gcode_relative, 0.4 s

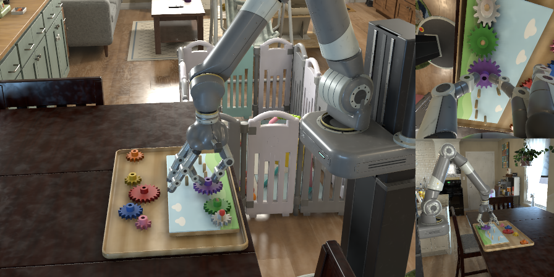R 496 28 80, 0 0 -100, 100 -1 0, 17, tips 0 -22 175, 30 108 170, 0 18 177, -30 99 175. Base. Camera 815 1259 845, -22 -86 -45, -97 26 -1

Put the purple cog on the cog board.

G91 G1 X-0.4 Y0.3 Z-8.4 A0.0 B0.0 C0.0 S1.8
